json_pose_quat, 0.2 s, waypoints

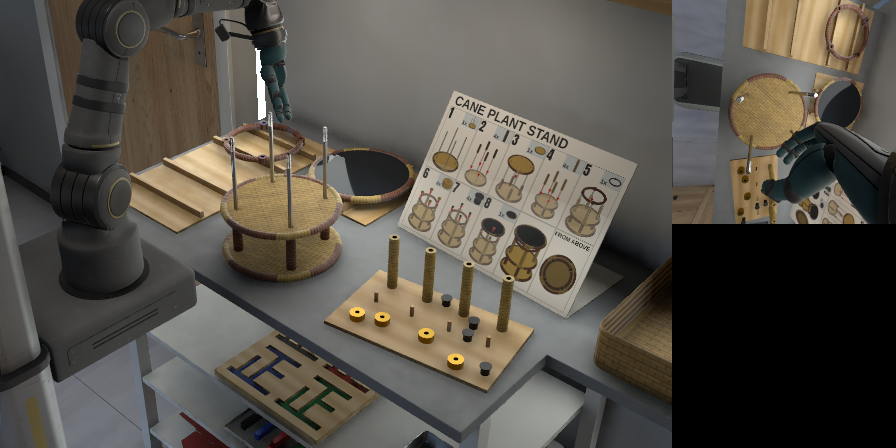R 432 -47 318, -42 -72 -56, 51 33 -80, 32, tips 13 17 105, 18 62 106, 3 62 105. Base. Camera -574 -1120 1005, 62 58 -53, 68 -73 1
{"arm": {"position": [0.432, -0.047, 0.318], "rotation": [0.058, -0.345, -0.812, 0.468], "gripper": 0.032, "thumb": [0.013, 0.017, 0.105], "index": [0.018, 0.062, 0.106], "middle": [0.003, 0.062, 0.105]}, "base": [0.000, 0.000, 0.000]}

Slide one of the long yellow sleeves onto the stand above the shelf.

{"arm": {"position": [0.450, -0.139, 0.328], "rotation": [0.041, -0.519, -0.761, 0.388], "thumb": [0.013, 0.016, 0.104], "index": [0.018, 0.061, 0.106]}}
